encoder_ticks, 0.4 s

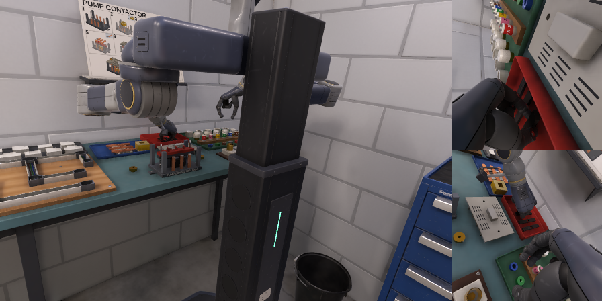R joints 92 94 -76 112 109 -65 -15, 402 -305 183, 0 0 -100, 81 58 0, 36, tips 15 21 124, 24 72 125, 7 73 126, -10 40 66, -22 39 60. L joints 6 78 -97 60 79 -30 -44, 628 -108 19, 56 0 -83, 0 100 0, 3, tips 15 -34 124, 17 -60 125, 6 -45 62, -10 -43 56, -22 -42 51. Torso joints 538. Base. Camera -472 450 390, 71 -63 -31, -63 -77 9
3100,3117,1185,3327,3284,1304,1872,36,15,21,124,24,72,125,7,73,126,-10,40,66,-22,39,60,2113,2936,949,2727,2950,1709,1549,3,15,-34,124,17,-60,125,6,-45,62,-10,-43,56,-22,-42,51,538,0,0,2048

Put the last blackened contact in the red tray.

3100,3117,1185,3327,3284,1304,1872,36,15,21,124,24,73,125,7,73,126,-10,41,66,-21,39,60,2113,2936,949,2726,2950,1709,1549,9,15,-31,124,15,-64,125,6,-45,62,-10,-42,56,-21,-41,51,538,0,0,2048
